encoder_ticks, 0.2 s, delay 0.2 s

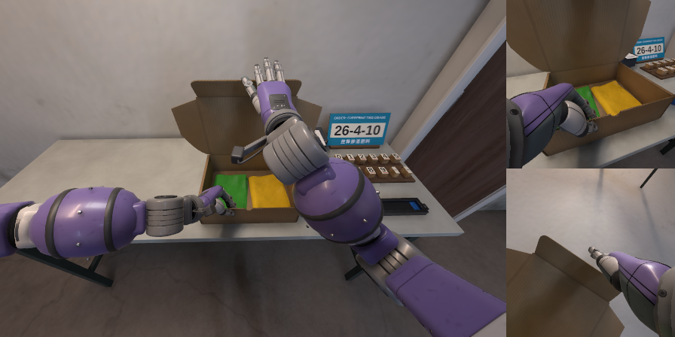R joints 53 15 -42 128 -19 -77 42, 537 -25 1168, 75 7 -66, 65 6 75, 28, tips 56 104 75, 26 139 102, 4 153 102, -17 145 98. L joints 79 54 -98 123 15 -45 110, 423 65 903, 1 -50 -87, -100 -2 0, 0, tips 15 -40 125, 24 -53 126, 6 -54 125, -10 -43 55. Torso joints 491. Base. Head 0 46. Camera 133 0 1385, 70 0 -72, 0 -100 0
2653,2223,1575,3504,1829,1173,2522,28,56,104,75,26,139,102,4,153,102,-17,145,98,2951,2663,928,3445,2215,1533,3296,0,15,-40,125,24,-53,126,6,-54,125,-10,-43,55,491,0,0,2048,2047,2571

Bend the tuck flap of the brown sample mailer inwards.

2679,2207,1590,3434,1875,1185,2512,28,56,103,74,26,143,97,5,153,102,-17,145,98,2951,2663,928,3445,2215,1534,3296,0,17,-53,120,22,-44,123,6,-49,123,-10,-43,56,491,0,0,2048,2047,2571
